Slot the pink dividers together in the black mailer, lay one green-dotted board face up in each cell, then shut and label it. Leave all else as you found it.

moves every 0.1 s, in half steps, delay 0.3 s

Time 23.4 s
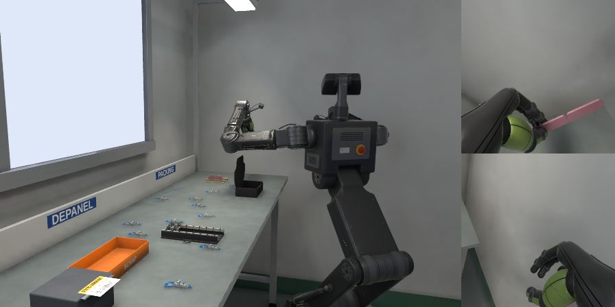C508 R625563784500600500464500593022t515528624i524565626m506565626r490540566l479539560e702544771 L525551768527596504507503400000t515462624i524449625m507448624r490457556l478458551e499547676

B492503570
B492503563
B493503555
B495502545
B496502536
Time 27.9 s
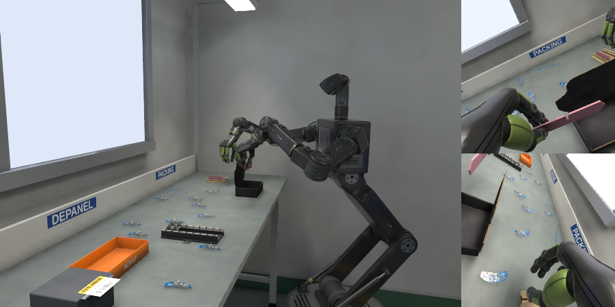C508 R495580739501600500443500418022t515528624i524565626m506565626r490540566l479539560e566554796 L518571653504596526598502479000t516462624i525449626m507448624r490457556l478458551e579559579

R477546517500474502500 L515524536
R493544505 L512518528
R502528502 L507508515
R502508502502500502500
hold
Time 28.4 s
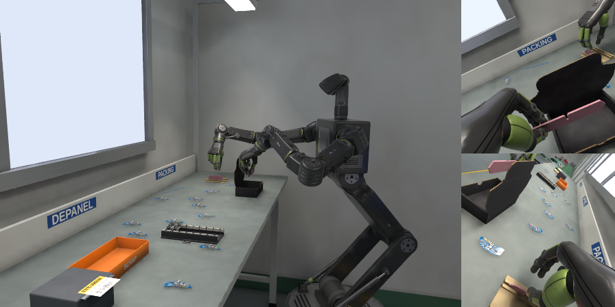C508 R483592745501600499477499403022t515528624i524565626m506565626r490540566l479539560e558555783 L522580666504596526598502480000t516462624i524449626m506448625r490457556l478458551e576564585

hold
hold
hold
R504496497 L502496498
L503496495
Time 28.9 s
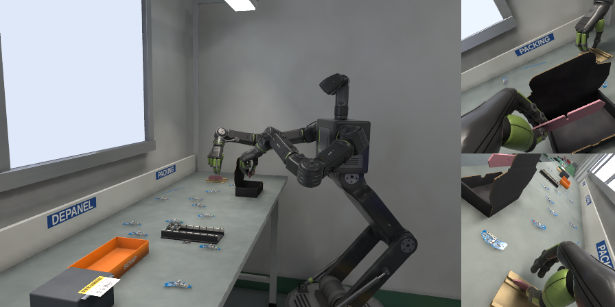C508 R483594745500600500478500403022t515528624i524565626m506565626r490540566l479539560e558556783 L522581667504596526598502480000t516462624i524449626m506448625r490457556l478458551e576564585

hold
hold
hold
R505512503500504500500
R509528504500508500500
R507532505500508500500
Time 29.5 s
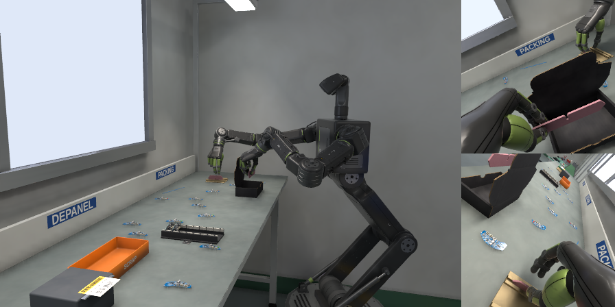C508 R483594745500600500478500403022t515528624i524565626m506565626r490540566l479539560e558556783 L522581666504596526598502480000t516462624i524449626m506448625r490457556l478458551e576564585

R505526503
R502522500 L502498500
R502516498
R502508498
hold
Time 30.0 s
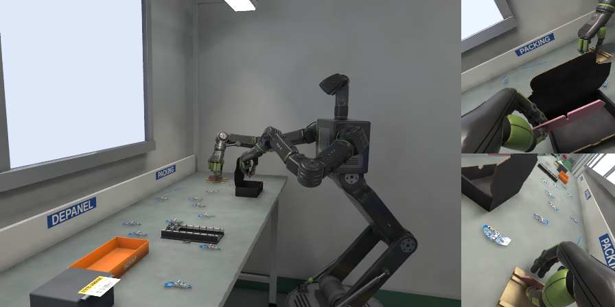C508 R484602746500600500473500404022t515528624i524565626m506565626r490540566l479539560e560560785 L522581667504596526598502480000t516462624i524449626m506448625r490457556l478458551e576564585

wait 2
Rt500505500i500494500m500495500
hold
Ri500493500m500494500
Rt500504500i500493500m500494500
Rt500504500i500493500m500494500
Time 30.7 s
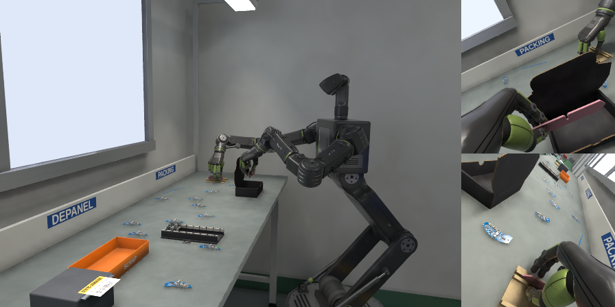C508 R484603746500600500473500404017t515530624i524562626m506563626r490540566l479539560e560560784 L522581667504596526598502480000t516462624i524449626m506448625r490457556l478458551e576564585

Rt500504500i499493499m500494499
Rt500504500m500494499
Rt500504500
R504492499t500503499m500500499
R504484499t500508497i499495498m500498498r500500498l500500498
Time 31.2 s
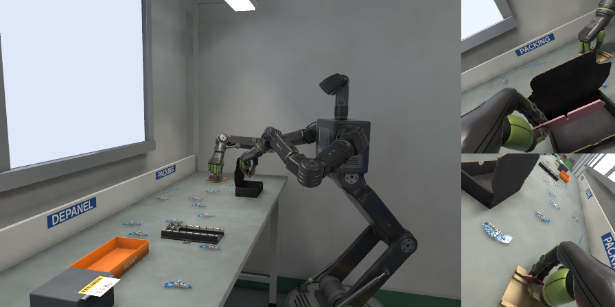C508 R484603746500600500473500404002t515536624i524552626m506554625r490540566l479539560e560560785 L522581667504596526598502480000t516462624i524449626m506448625r490457556l478458551e576564585

R502474500t501513495i498493497m500495497r500500497l501500497
R502466498t501513495r500500497e494480501
R502458498i498493497m499494497r500500497l501501497
R502450498r500500497
R504458499l500500498
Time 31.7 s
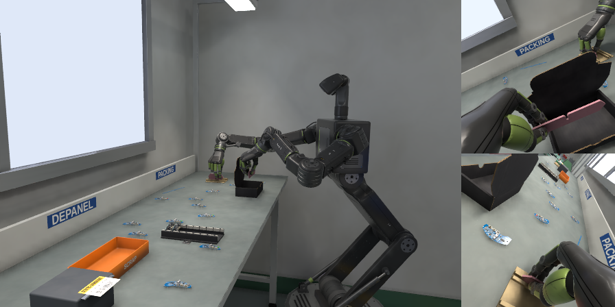C508 R484600746500600500473500404000t515538624i523551625m506553625r490540564l479539558e560558785 L522581667504596526598502480000t516462624i524449626m506448625r490457556l478458551e576564585

R504476499r500500497l500500498
hold
R502498500r500501497l500501498
hold
R520486488l500501498 L503498505
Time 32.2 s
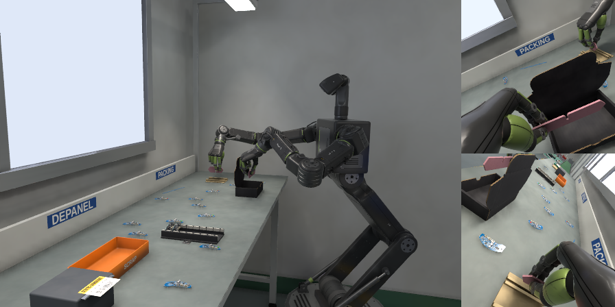C508 R484591746500600500473500404000t515538624i523551625m505552624r490540560l479540554e559555786 L522581667504596526598502480000t516462624i524449626m506448625r490457556l478458551e576564585

R554464465 L504498518
R580448449498498500500r500501499l500501498 L505500525e486496513
R589444445 L505504524e488498513
R589444443 L504508520
R586444442r499501499 L504514518
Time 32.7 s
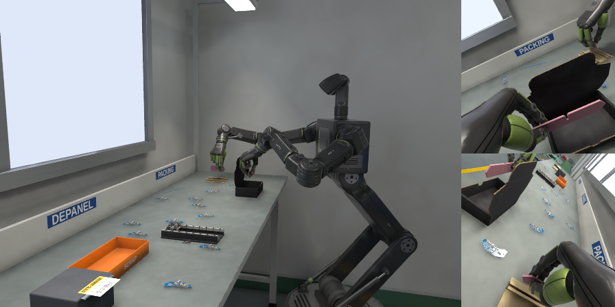C508 R491587741500600500473500404000t515538624i523551625m505552624r490541557l478541552e564555792 L522581669504596526598502479000t516462624i524449626m506448625r490457556l478458551e574564587

R586444442e512482518 L503516514
R586444442 L502514510
R588446441498498500500 L503514505
R590452441 L503514504
R587474444 L504514501
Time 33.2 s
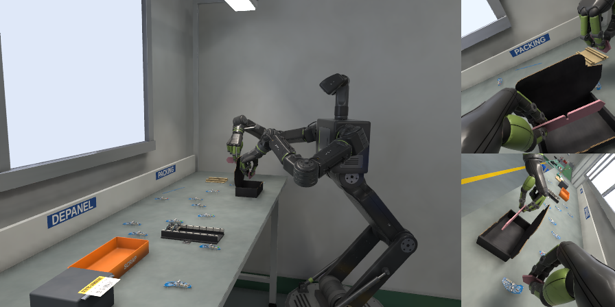C508 R514572727500600500474499403000t515538624i523551625m505552624r490542556l478542551e569552798 L523585674504596526598502480000t516462624i524449626m506448625r490457556l478458551e572566590

R577502448498500498500 L502512500
R565520456 L502510498
R551524467 L502508498
R533518481 L502504500
R516508491 L502502500
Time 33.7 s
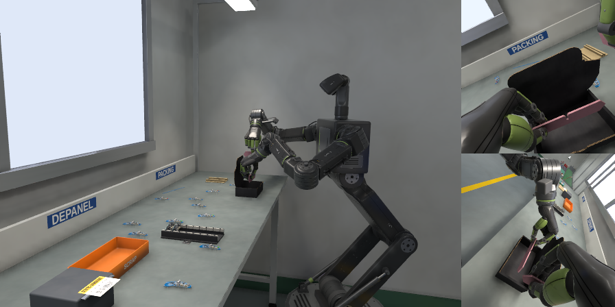C508 R536566713499600498475498403000t515538624i523551625m505552624r489542556l478542551e569551799 L523588675504596526598502480000t516462624i524449626m506448625r490457556l478458551e573568590

hold
hold
hold
hold
L495518503502498508500
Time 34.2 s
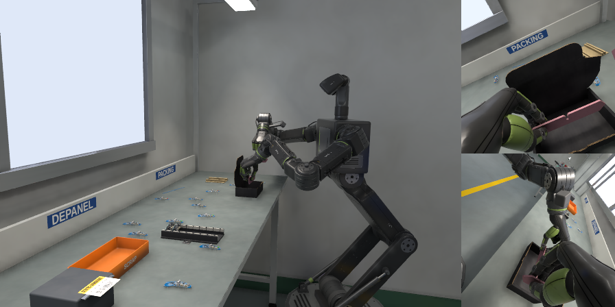C508 R542570709500600498475498403000t515538624i523551625m505552624r489542556l478542551e569553798 L523590675504596526598502480000t516462624i524449626m506448625r490457556l478458551e574569590

L489536504503498514500
L495544503502500512500
L500540500
L502534500
L502530500
L502522500
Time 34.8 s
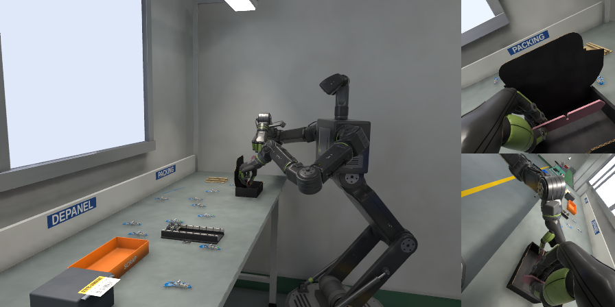C508 R542570709500600498475498403000t515538624i523551625m505552624r489542556l478542551e569553798 L521597676497596527598509480000t516462624i524449626m506448625r490457556l478458551e577574589

L502516500
hold
hold
hold
R515516483
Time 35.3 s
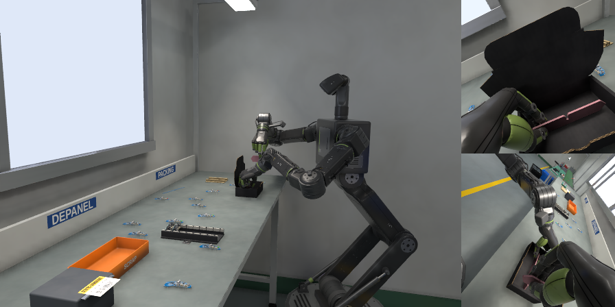C508 R542570709500600498475498403000t515538624i523551625m505552624r489542556l478542551e569553798 L521604676496596528598509480000t516462624i524449626m506448625r490457556l478458551e579577589

R520536465
R487554464 L502500498
R447566468500502500500
R437566462e478528462
R449554451
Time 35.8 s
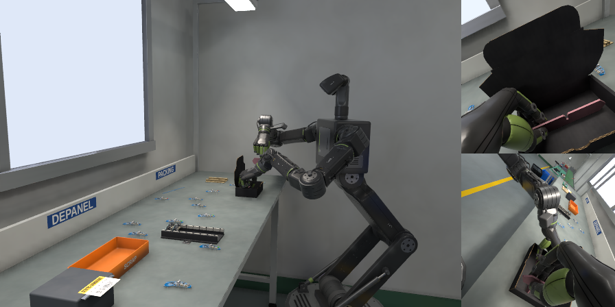C508 R544575705500600498475498403000t515538624i523551625m505552624r489542556l478542551e567556795 L521604676497596528598509480000t516462624i524449626m506448625r490457556l478458551e579577589

R467538446 L502500500t501487495m499506497
R481528445
R489518453
R493510465
R496504482
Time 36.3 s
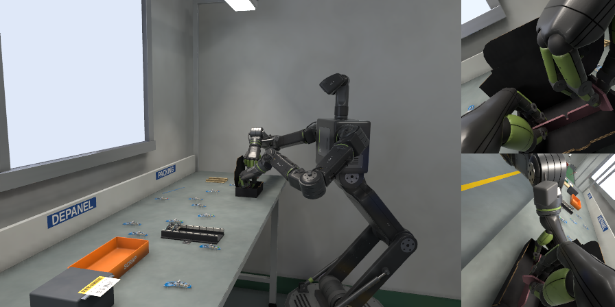C508 R531590693500600498474498403000t515538624i523551625m505552624r489542556l478542551e560563784 L521604676497596528598509480000t516462624i524449626m506448625r490457556l478458551e579577589

hold
hold
hold
R502498500
hold
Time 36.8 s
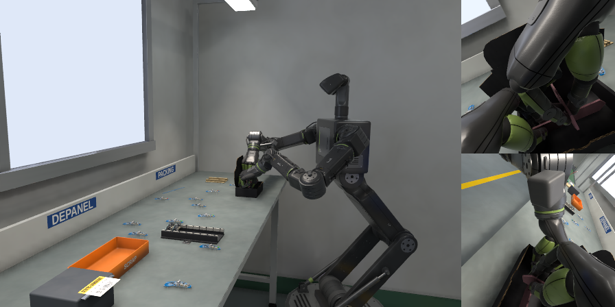C508 R529592686500600498474498404000t515538624i523551625m505552624r489542556l478542551e558564779 L521604676497596528598509480000t515462624i524449626m506448625r490457556l478458551e579577589

R502502498500502500500 L502502500
R502506498500506498500
R504510497499506496500
R504510497500506498500
R502510498
R502510500
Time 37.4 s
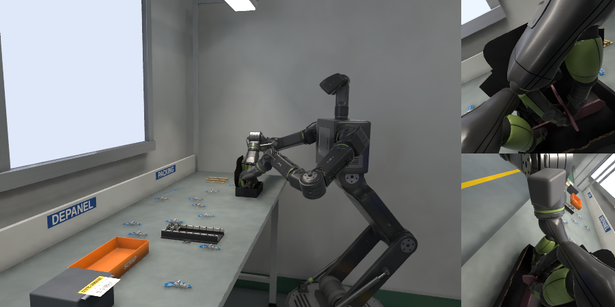C508 R529593686501600498471498404000t515538624i523551625m505552624r489542556l478542551e559565779 L521604676496596528598509480000t515462624i524449626m506448625r490457556l478458551e579577589

R502510500
R502510502
R502510500
R500510500
R500510500
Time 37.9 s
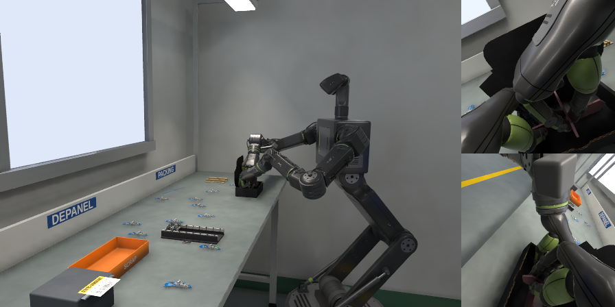C508 R529596686501600498469498405000t515538624i523551625m505552624r489542556l478542551e559566779 L521604676496596528598509480000t515462624i524449626m506448625r490457556l478458551e579577589

R502510500
R502510502 L502502500
R502510502
R502510500
R502510500
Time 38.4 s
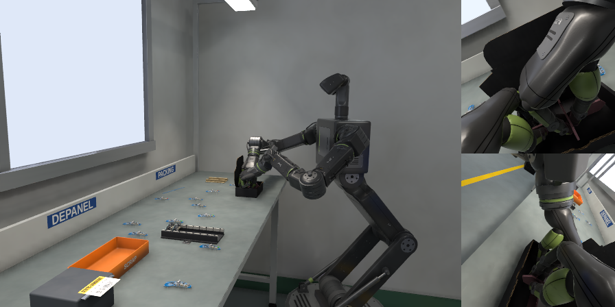C508 R529600686501600498469498405000t515538624i523551625m505552624r489542556l478542551e560568779 L521604676496596528598509480000t515462624i524449626m506448625r490457556l478458551e579577589

R502508500
R502508500
R500510500
R500510500
R502506500
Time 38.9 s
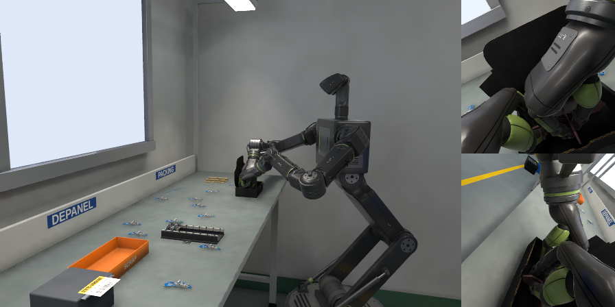C508 R529602686501600498469498405000t515538624i523551625m505552624r489542556l478542551e561569780 L521604676496596528598509480000t515462624i524449626m506448625r490457556l478458551e579577589

hold
hold
R502504500
R502506500
R502506500500500500500
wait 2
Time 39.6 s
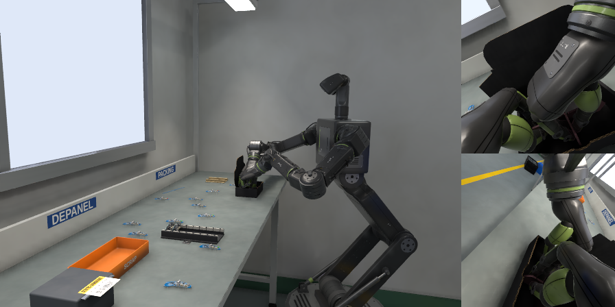C508 R529604686501600497469498405000t515538624i523550625m505552624r489542556l478542551e561570779 L521604676496596528598509480000t515461624i524449626m506448625r490457556l478458551e579577589

R502498500
Lt501488496i498508497
hold
hold
R502498500
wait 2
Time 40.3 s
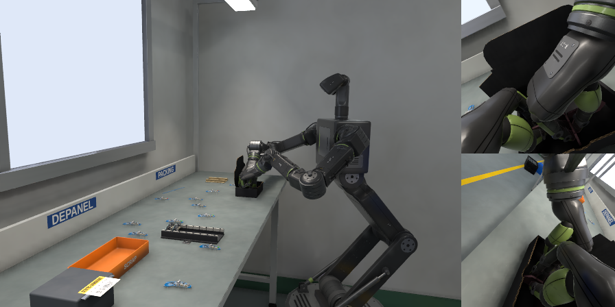C508 R529604686501600497469498405000t515538624i523551625m505552624r489542556l478542551e561570779 L521604676496596528598509480000t515462624i524449626m506448625r490457556l478458551e579577589

hold
Rt502509497i499496498m500496498r500501500
R502502500t501503500i500499500m500499500r500501500
R502506500t500499500i500501500m500501500r500499500
Rt500497500i500503500m500504500r500499500
Rt500495500i500507500m500507500
Rt500494500i500510500m500509501r500499502l500499501
Rt500497500i500507500m500508501r500499506l501498505
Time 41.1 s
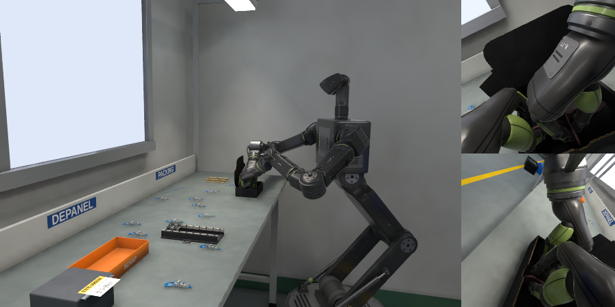C508 R529605685501600497469498405001t515536624i523552625m506553624r490542556l478542551e561570779 L521604676496596528598509480000t515462624i524449626m506448625r490457556l478458551e579577589

Rt501500500m501507501
R500498500t500501500l501498504
Rm501504501r500500502l500499504
R502486500r500500502l500500504
R505448507r500500502
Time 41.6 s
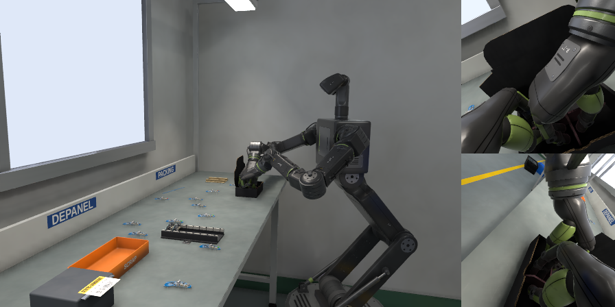C508 R529605686501600497469498405014t515532624i523561625m506562625r490541561l478539555e561571780 L521604676496596528598509480000t515462624i524449626m506448625r490457556l478458551e579577589

R509410513500504500500r500500502
R515394513498510498500m500498500r500500502
R520392510495516497500m500497499
R524392507495520497500
R524392507497520496500m500498500
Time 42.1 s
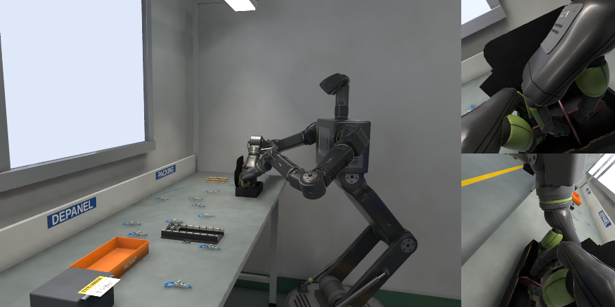C508 R530592687501600497467498406016t515532624i523561625m507565626r490541564l478539559e559564781 L521604676496596528598509480000t515462624i524449626m506448625r490457556l478458551e579577589

R522392508495524497500
R516396511493530497500 Lt501488496i497509496
R505410513493540495500e493442505
R493428516490550492500e495452503
R479460516488554492500e498476502
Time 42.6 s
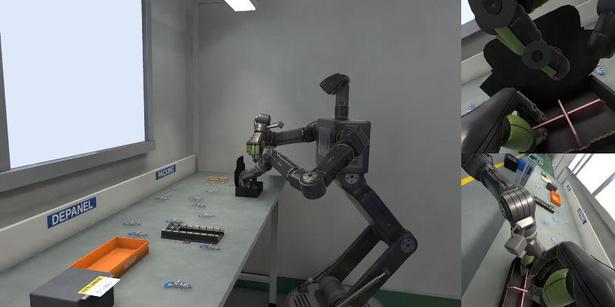C508 R536564690502600492449494414014t515532624i523561625m507562625r490541565l478539560e556550782 L521604676496596528598509480000t515462624i524449626m506448625r490457556l478458551e579577589

R471486516488554492500e500494502
R464500515489554494500e503494505
R464510515489556494500
R464512515488556492500
R464512515488556492500
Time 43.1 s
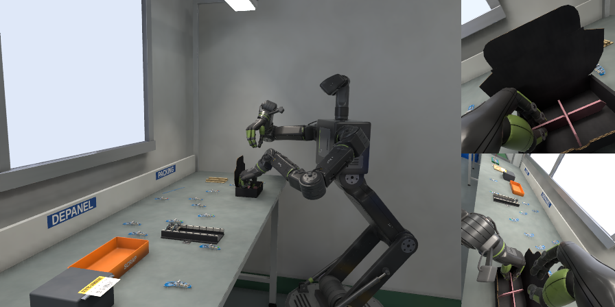C508 R531551694503598481415492447014t515532624i523561625m507561625r490541565l478539560e556543783 L521604676496596528598509480000t515462624i524450625m506448625r490457556l478458551e579577589

R464512513489556494500
R464510513489554494500 L502504500
R468510513491550494500
R474512511493542495500
R483520507495528497500
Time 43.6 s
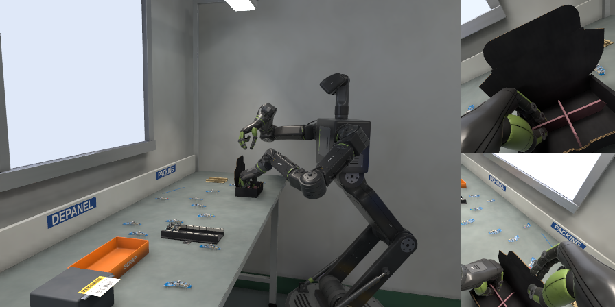C508 R520555697496595470400495497014t515532624i523561625m507561625r490541565l478539560e554545780 L521604676496596528598509480000t515462624i524450625m506448625r490457556l478458551e579577589

R493524504498516498500
R498518500
hold
hold
R502500502t500498500i500502500m500502500
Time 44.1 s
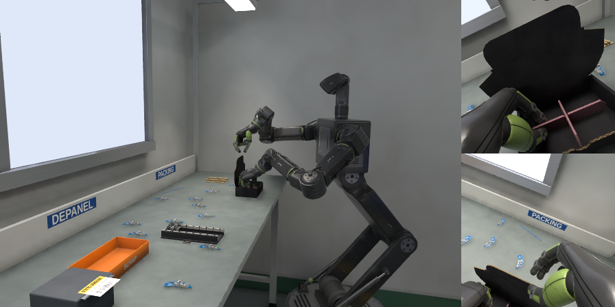C508 R514560699491594467403500525014t515532624i523561625m507561625r490541565l478539560e553547778 L521604676496596528598509480000t515462624i524450625m506448625r490457556l478458551e579577589

R503518504500498502500t500495500i500505500m500505500
R503538504501496504500 L502502500
R503540504
R500530502
R502516500
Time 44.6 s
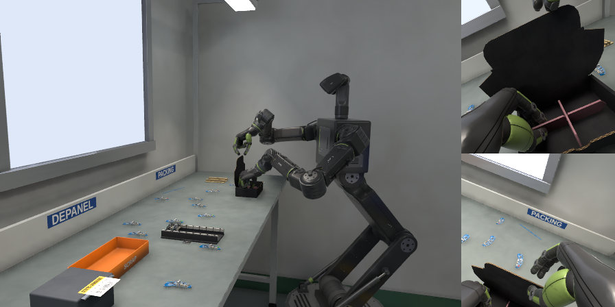C508 R515565700490594467403498524022t515528624i523565625m507565625r490541565l478539560e555550780 L521604676496596528598509480000t515462624i524450625m506448625r490457556l478458551e579577589

hold
hold
hold
Rt500504501i500496501m500495500
hold
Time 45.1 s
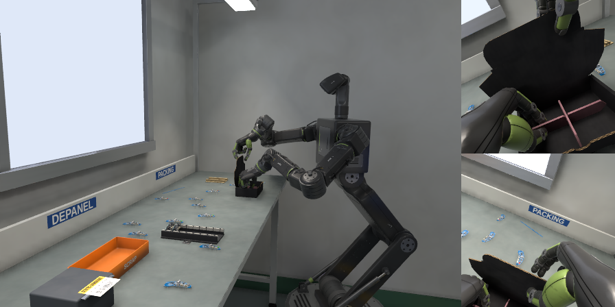C508 R515569700490594467403498523024t515527624i523566625m507566625r490541565l478539560e556552780 L521604676496596528598509480000t515462624i524450625m506448625r490457556l478458551e579577589

Rt500505500i500495500m500494500
Rt500506500i500493500m500494500
Rt500506500i500494500m500494500
Rt500505500i500494500m500494500
Rt500506499i500493499m500494499
Rt500506500m499495500
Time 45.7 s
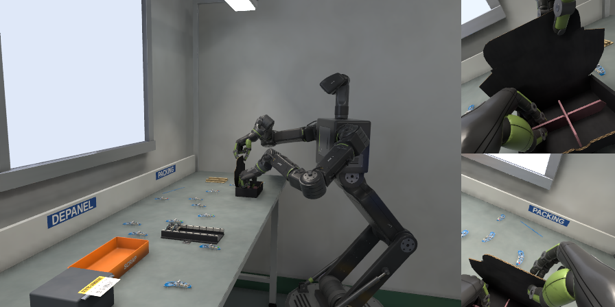C508 R514569700490594467403498523010t515533625i524559626m507559626r490541565l478539560e556552780 L521604676496596528598509480000t515462624i524450625m506448625r490457556l478458551e579577589

R496500501t500505500
R487502505t501504498m499498499
R473506507500500498500t502510495i499495498m500496497r500500498l501500498
R461508510t502516493i498492497m500493496r500500497
R455512511500500502500t501517493i498492496m500493496l501501497e504502507
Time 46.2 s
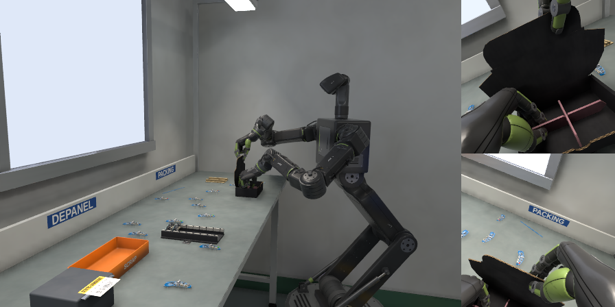C508 R514569700490594467403498523000t515538625i524553626m506552626r490541565l478539560e556553781 L521604676496596528598509480000t515462624i524450625m506448625r490457556l478458551e579577589

R454520513502500508500t501516494r500500497e506506509
R455528511502500512500i497491496r500500497l501500498e505510505
R459536510503500516500l500500498e507518505
R465544509506500517500r500500497l500500498
R473552506506500521500
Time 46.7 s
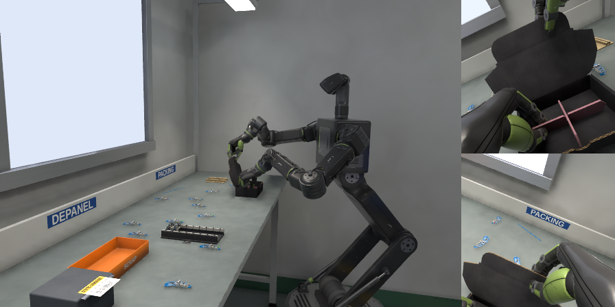C508 R502572703488594468403495523000t516540624i524553625m507551625r490541562l479540556e557553782 L521604676496596528598509480000t515462624i524450625m506448625r490457556l478458551e579577589

R482556504507500527500t500514495i498488495r500501497l500501498
R492554502508500531500
R502548498509498535500
R507540496509498537500t500513495r500501498l500501498
R511532496509500535500
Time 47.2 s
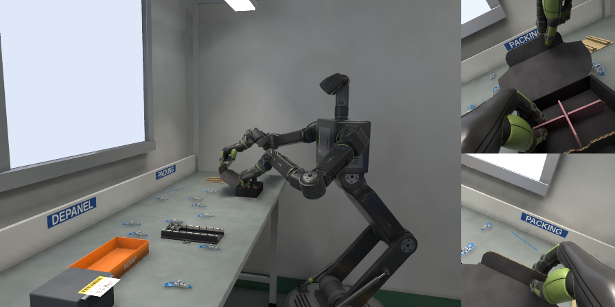C508 R493583705469591472406475523000t516541623i524554626m507552625r490541558l478541553e560562784 L521604676496596528598509480000t515462624i524450625m506448625r490457556l478458551e579577589

R513526493509500535500
R513522493509498537500e516532497
R513518493509498535500e514528497
R513514495506498531500e511524494
R513510493505498525500
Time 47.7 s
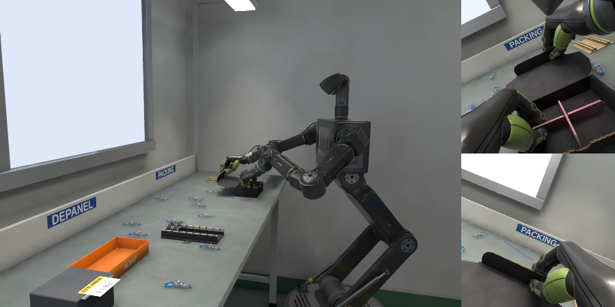C508 R493592705442579479419445520000t516541624i525554626m507552625r490542556l478542551e565571784 L521604676496596528598509480000t515462624i524450625m506448625r490457556l478458551e579577589

R509506494504498518500
hold
hold
R505498497500500502500
hold
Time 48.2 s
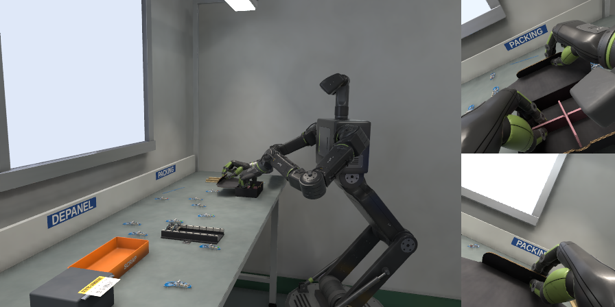C508 R494594705426565483433427516000t516541624i525554625m507552625r490542556l478542551e567576784 L521604676496596528598509480000t515462624i524450625m506448625r490457556l478458551e579577589

hold
R505488497497498496500t500510496i497491497m499494497r500501500
R507476496496498491500t500503499i499497499m500498499
R507462496497500484500t500499500i500501500m500501500r500499500
R509454496496500478500t500497500i501504500m500503500r500499500
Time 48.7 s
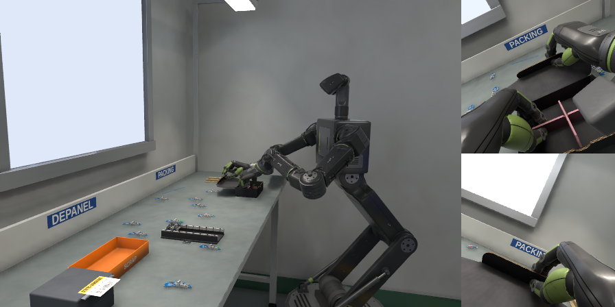C508 R494594705425564483434427516000t516541624i525554625m507552625r490542556l478542551e567575784 L521604676496596528598509480000t515462624i524450625m506448625r490457556l478458551e579577589

R509450496493500473500t500495500i500505500m500505500
R507454496492500469500t500484500i499512499m500516499r500499504l501498502e480460500
R505458497491500467500t500487501i499517499m500518499l501497503e479458498
R508462498492500469500i499511500m499511500r500499507l500499504
R515456505495500476500i500504500m499502500l500499503
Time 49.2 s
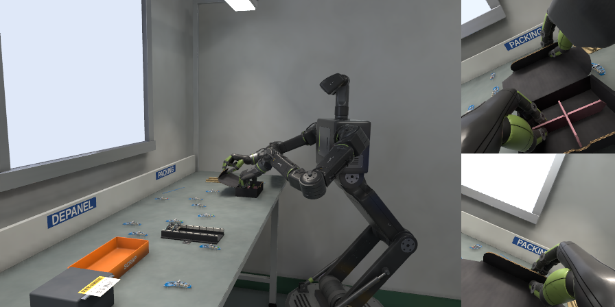C508 R496584704438576479421441519006t515537624i525558626m507557625r490542556l478542551e563568784 L521604676496596528598509480000t515462624i524450625m506448625r490457556l478458551e579577589

R522448510497500484500i500498500m499498501r500499503
R527442513i500498500r500500502l500500502
R527448513r500500502l500500502
R518466509
Rr500500502l501500502e499488506
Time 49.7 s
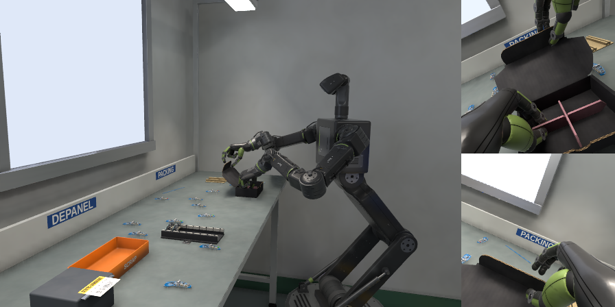C508 R500573705456586475411461522030t515525625i524570625m506570625r490540563l478539556e560560785 L521604676496596528598509480000t515462624i524450625m506448625r490457556l478458551e579577589

hold
Rl500500502
Rl500500501
hold
R502498500 L502498500
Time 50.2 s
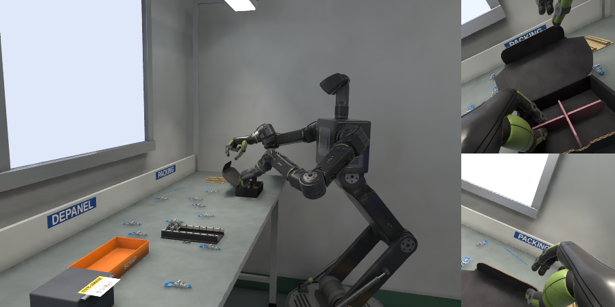C508 R503567707456586475411461522030t515525625i524569625m506570626r490540566l479539559e560557786 L521604676496596528598509480000t515462624i524450625m506448625r490457556l478458551e579577589

hold
hold
hold
L502498500
hold
hold
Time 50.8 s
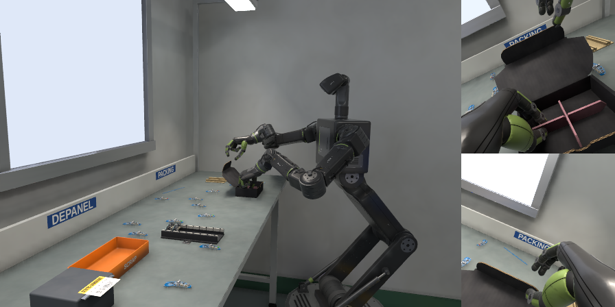C508 R503567707456586475411461522030t515525625i524569625m506570626r490540566l479539559e560557786 L521604676497596528598509480000t515462624i524450625m506448625r490457556l478458551e579577589

hold
Lt501491497i499505498m500504498
L502500500t500497499i500502499m500501499
L502502500t500501500i500499500m500499500
Lt500503500i500497500m500497500
Lt500505500i500494500m500493500
Lt500508500i500488500m500490500r500501502l500500503
Lt500504500i500491500m500493500r500502506l500501503
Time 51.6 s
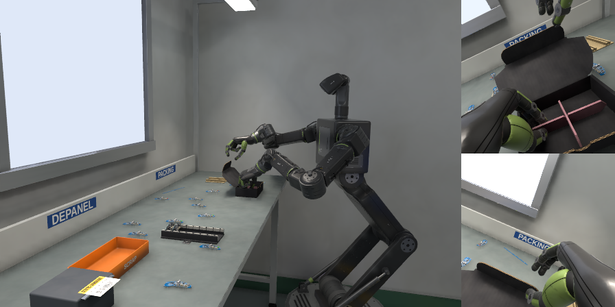C508 R503567707456586475411461522030t515525625i524569625m506570626r490540566l479539559e560557786 L521604675497596528598509480001t515464624i524448625m506447625r490457556l478458551e579577589

Lt500501500r500501505l501502506
Lr501503504l501501503
Lr501502504l500500503
L502496500r500501503l500500502
L502488500r500500502
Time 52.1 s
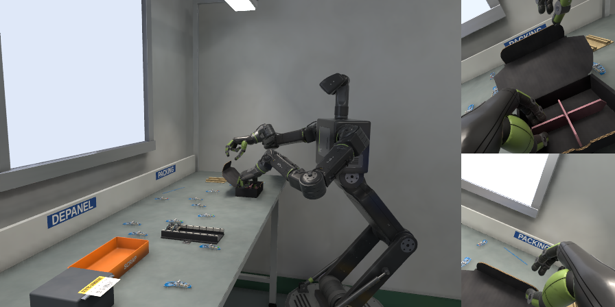C508 R503567707456586475411461522030t515525625i524569625m506570626r490540566l479539559e560557786 L521605675497596528598509480017t515469624i524438625m506438625r490459561l478460556e579577589

L502478500r500499502l501501502
L502468500
L502460502
L502450502
L502448502
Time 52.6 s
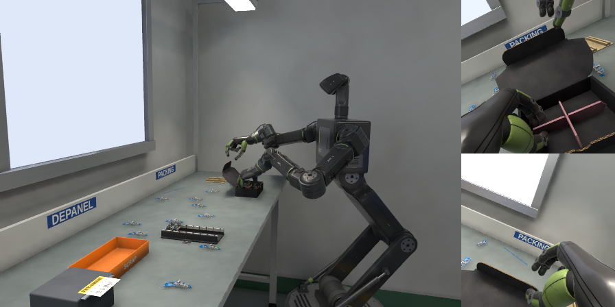C508 R503567707456586475411461522030t515525625i524569625m506570626r490540566l479539559e560557786 L521602675497596528598509480016t515469624i524438625m506438625r490460565l479461559e578575589

L502466500
hold
hold
L502498500m500500501
Lt500502501i500497501m500501500
